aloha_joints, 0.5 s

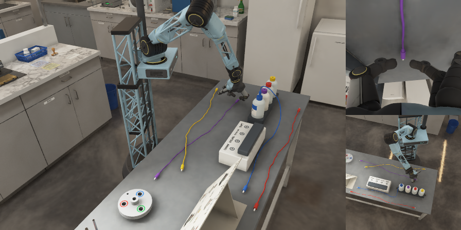R joints 44 54 39 124 -40 12 -128, 605 11 36, 13 37 -92, -87 50 8, 29, tips 0 -27 158, 30 125 157, 0 25 161, -30 125 157. Torso joints 629. Base. Camera 534 -1726 1039, -18 82 -55, 98 18 -6
[0.763, 0.942, 0.684, 2.160, -0.704, 0.202, -2.232, 0.19, 0.000, -0.027, 0.158, 0.030, 0.125, 0.157, 0.000, 0.025, 0.161, -0.030, 0.125, 0.157, 0.629, 0.000, 0.000, 0.000]

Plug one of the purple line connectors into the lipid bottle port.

[0.721, 1.014, 0.635, 2.120, -0.751, 0.179, -2.253, 0.19, 0.000, -0.028, 0.158, 0.030, 0.124, 0.158, 0.000, 0.025, 0.161, -0.030, 0.125, 0.157, 0.628, 0.000, 0.000, 0.000]
